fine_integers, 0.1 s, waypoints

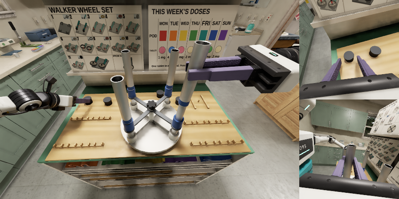R 379 -117 367, 16 98 -14, 99 -16 0, 31. L 608 366 66, 71 -12 -70, -17 -99 0, 64. Base. Head -3 44. Camera 152 -4 493, 72 -3 -69, -5 -100 0
37943,-11735,36685,-14347,-12235,-12561,3099,60794,36566,6596,28247,-2347,11955,6385,0,0,0,-485,7659

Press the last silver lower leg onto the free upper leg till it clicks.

37936,-11729,32207,-14404,-12183,-12466,0,60785,36552,6654,28225,-2438,11989,6385,34,1,0,-499,7632
